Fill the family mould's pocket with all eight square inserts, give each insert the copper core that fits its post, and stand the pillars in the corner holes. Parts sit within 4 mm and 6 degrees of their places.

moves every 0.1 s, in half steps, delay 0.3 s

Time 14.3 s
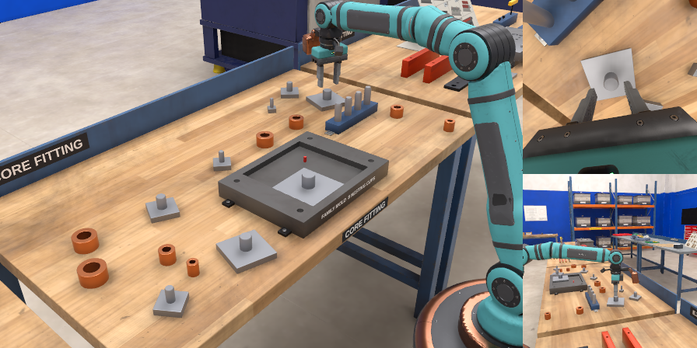C532 R547675677500600500410500456050

R497550496
R499542496
R499528496500500500460
R502514498500500500460
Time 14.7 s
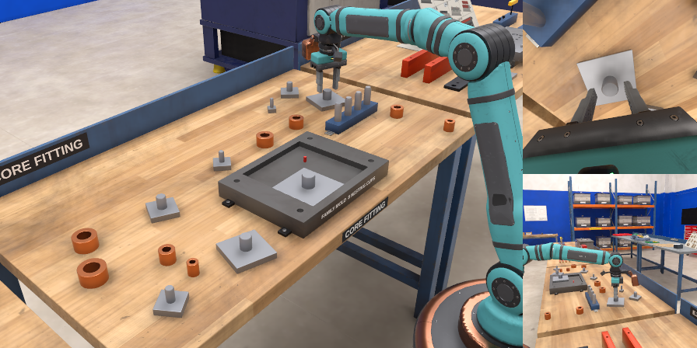C532 R547681676500600500410500456050

R502504498500500500465
hold
hold
hold
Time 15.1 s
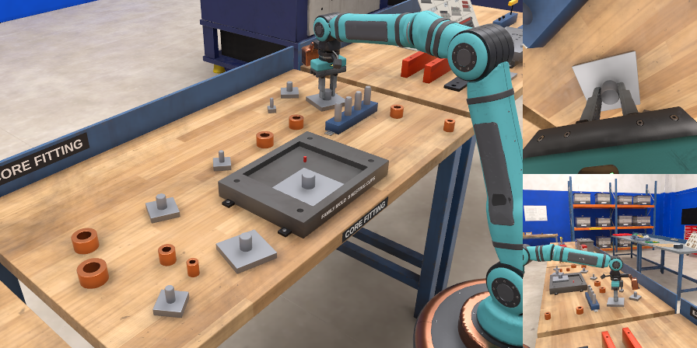C532 R547685676500600500410500456029

R500488498
R500468498
R501436496
R500404488
R500378468502496502500
R498372444
R498384413500492502500
R497404387500490502500
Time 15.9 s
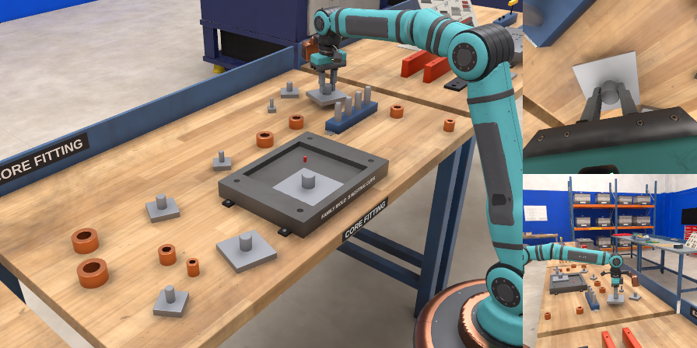C532 R547675676500600500410500456029

R498430369498488502500
R497450357498488502500
R498468351498488502500
R496480349498488502500
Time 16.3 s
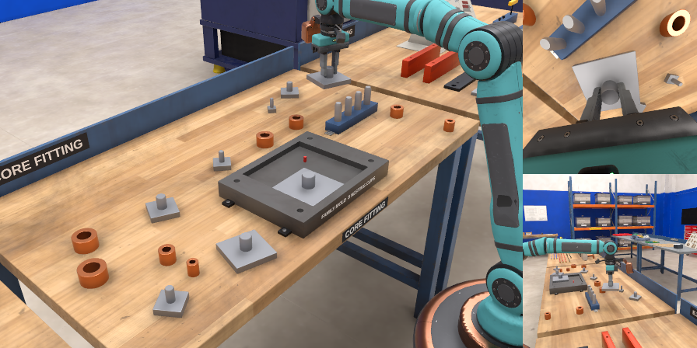C532 R546658662499600500413499452029

R497488347498486502500
R497494347498486500500
R497500347498486500500
R497502347498488502500
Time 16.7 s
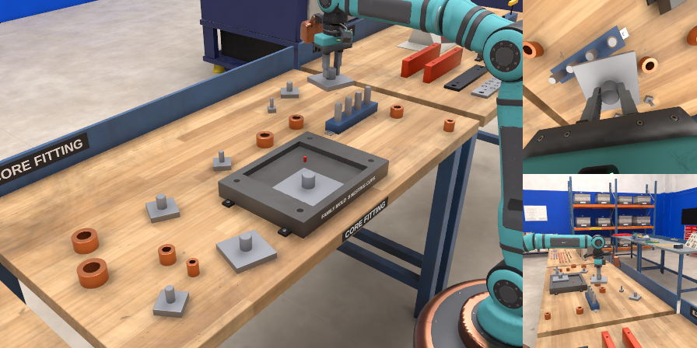C532 R545654638498600499416498446029

R497504347498488502500
R497502347498488502500
R495504347498486502500
R495504347496486503500
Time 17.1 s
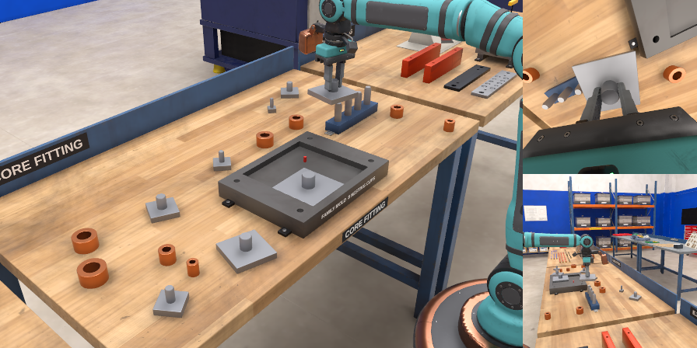C532 R545654614497600498420497439029

R497504347496486503500
R497504347496488503500
R498508349498488502500
R498514351498488502500
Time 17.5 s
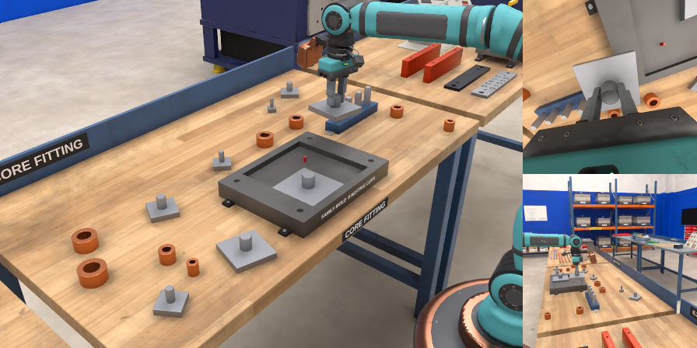C532 R544655589497600497425496434029

R499526359498488502500
R499540375496488501500
R499552405
R499558436498494500500
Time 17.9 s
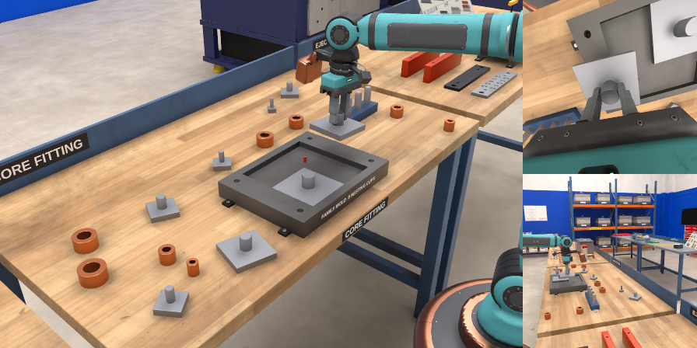C532 R543658565496600496430494429029

R499552466
R502538484
R501520494
hold
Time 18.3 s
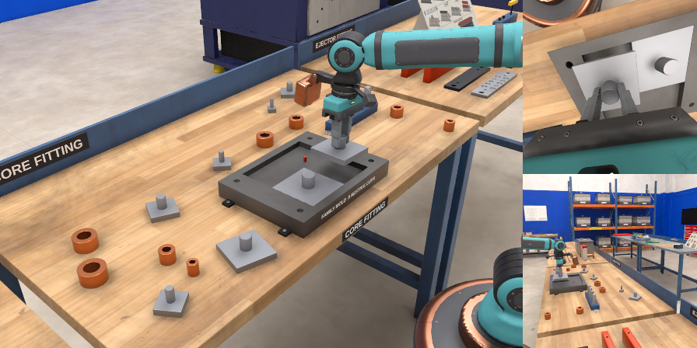C532 R542667550496600495434494425029

hold
hold
hold
R502496500
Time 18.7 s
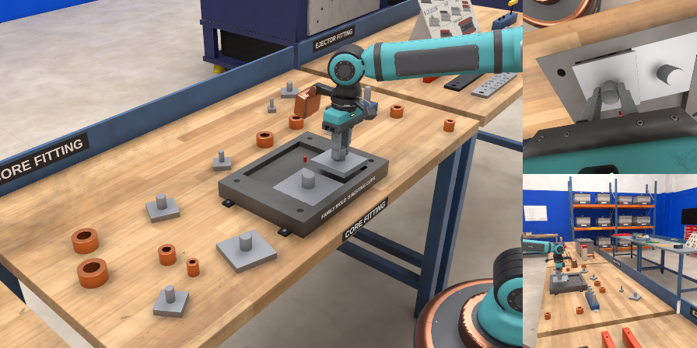C532 R542671548496600495434493425029

R502502500
R502506500
R502508500
R502506502
R505504503
R506502501
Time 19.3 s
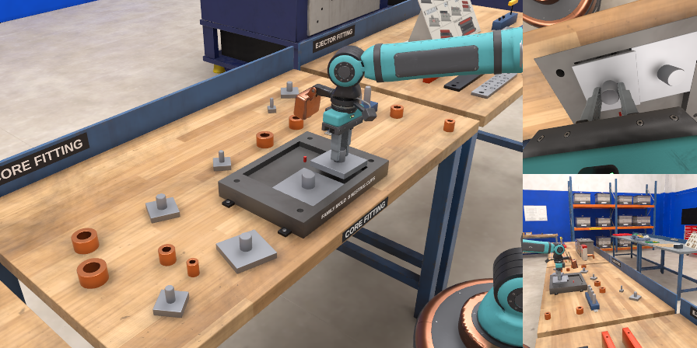C532 R542672548496600495434493425029

R508502499502500498500
R507504495505500495500
R506506497507500495500
R504508497509500493500
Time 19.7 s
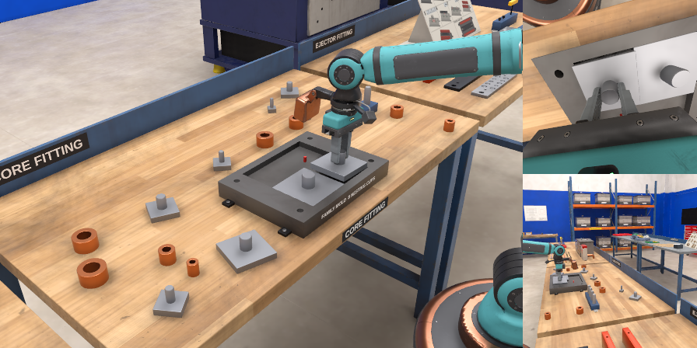C532 R543674549496600495434493425029

R504508499
R504508499
R504508499
R504508499
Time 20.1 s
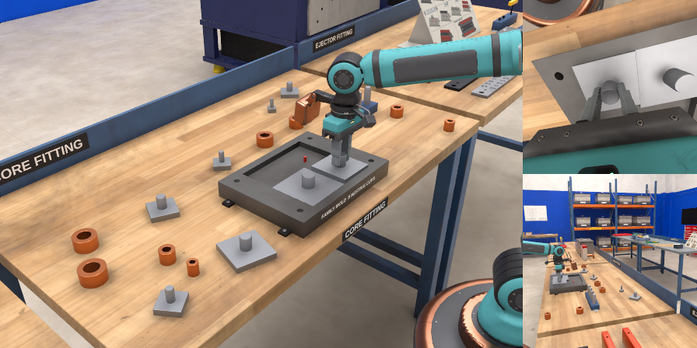C532 R543675548499600499434498425029

hold
hold
hold
R504502499500500500510
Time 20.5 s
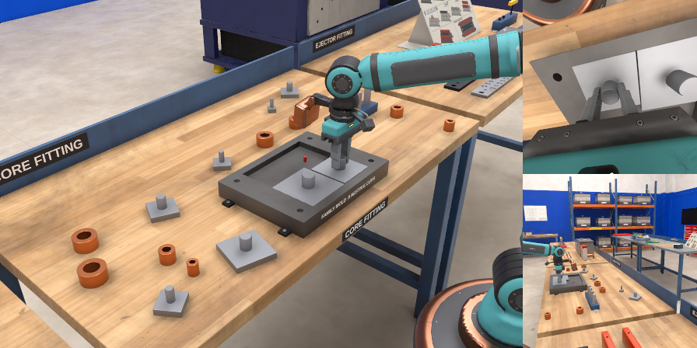C532 R543677548500600500434499425029

R504500501
R502492502
R500478500
R500460498
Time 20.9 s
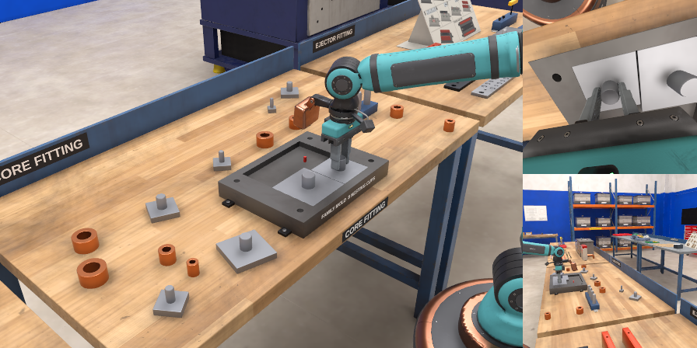C532 R543677548500600500434500425039

R495434493
R485422478500502500500
R461432449500506500500
R436454418500510500507
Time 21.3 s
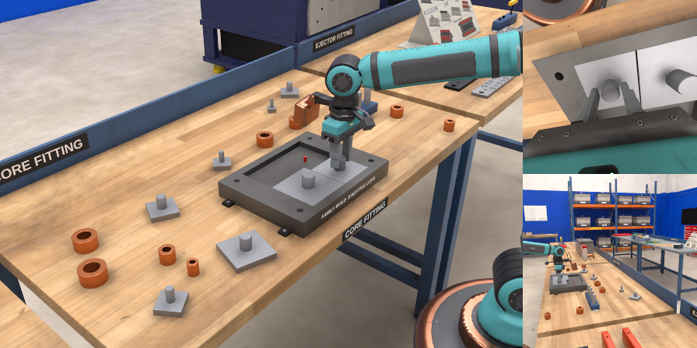C532 R543674548500600500434500425039

R419478396500512500500
R412496387500514500500
R410504385498514500500
R410508385498514500500
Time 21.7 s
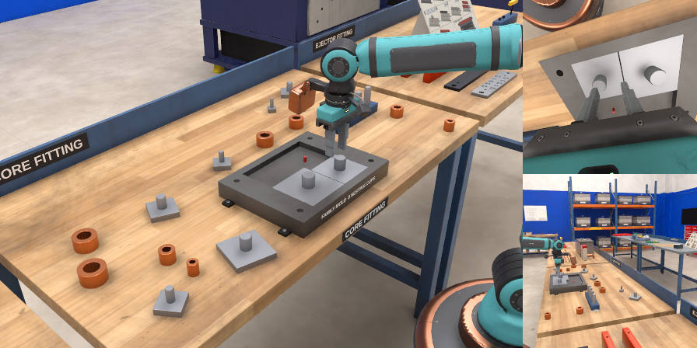C532 R536664539500600500431500427046

R409510383498514500500
R409510383498514502500
R409510383498514502500
R410510385498514502500
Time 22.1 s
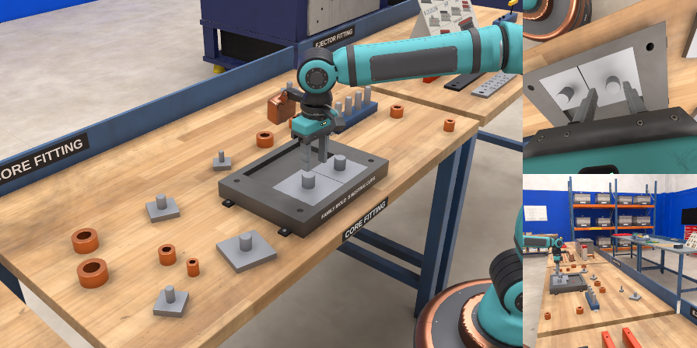C532 R521664521500600500426500433046

R410510385500516500500
R410510387500514500500
R412510389500514500500
R419514396498512500500
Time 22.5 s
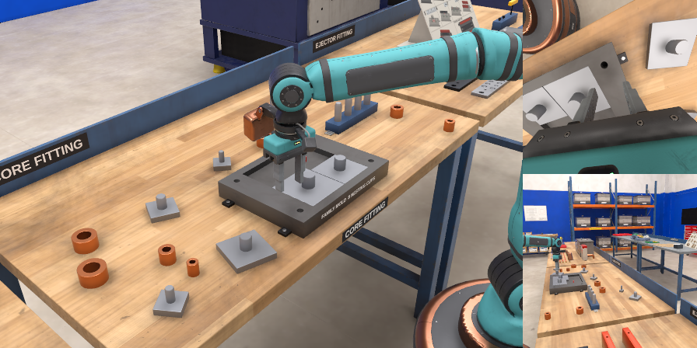C532 R506666503500600500421500439046

R431520410498512502500
R448526430
R468530456498506502500
R485528480
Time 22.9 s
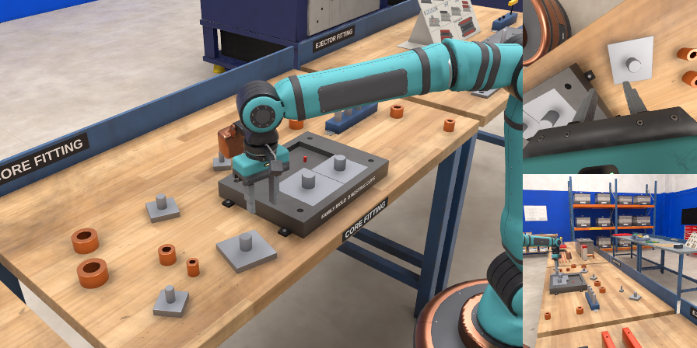C532 R491669485500600501416501446046

R497518492
R502508498
R504502499500500500500
R502498500
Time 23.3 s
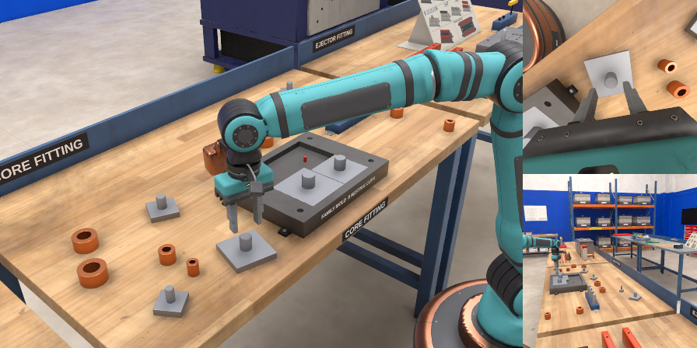C532 R485674478500600500414500449046

hold
hold
R502508500
R502522500
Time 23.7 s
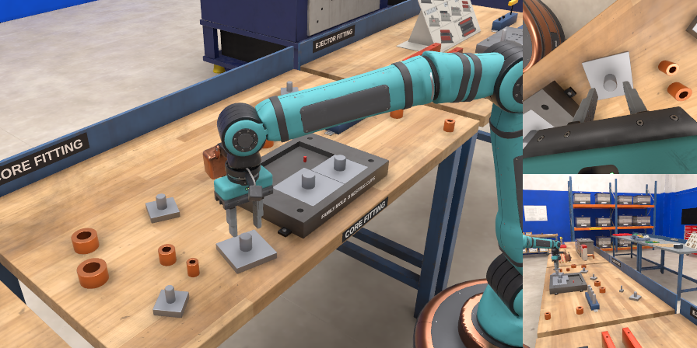C532 R485675478500600500414500449046

R502538500
R502548500
R502546500
R502536500500500500460
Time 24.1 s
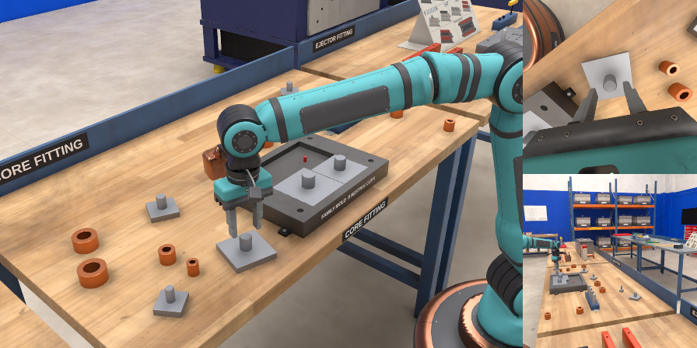C532 R485677478500600500414500449046

R502520500500500500460
R502508500500500500460
R504502499500500500490
R504502499500500500490
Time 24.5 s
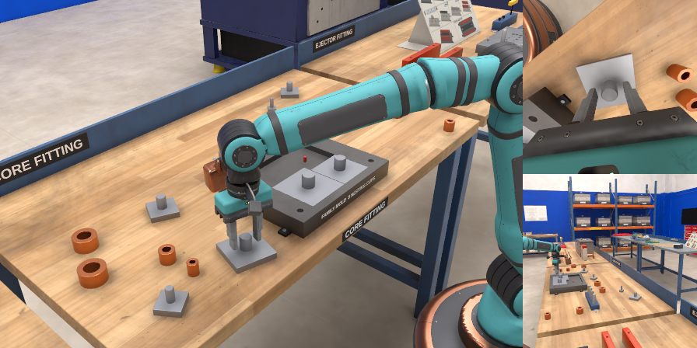C532 R485684477500600500414500449032

R504502501500500500490
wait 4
R502488500
R502470502
R505440509500498500500
R509414521
R513400549498494500500
R517404578498490500500
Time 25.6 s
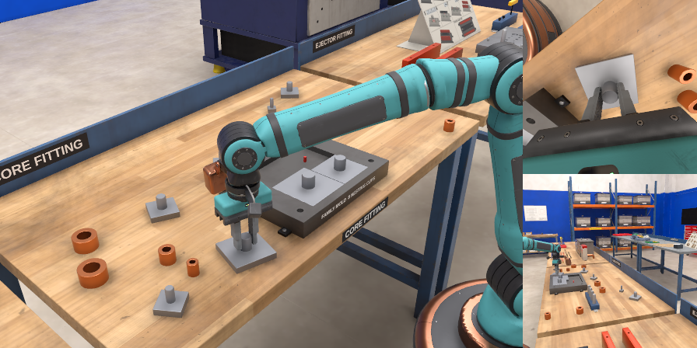C532 R485683478500600500414500449026

R522418606498486498500
R527436622498484498500
R528452629498482498500
R528464633498482498500
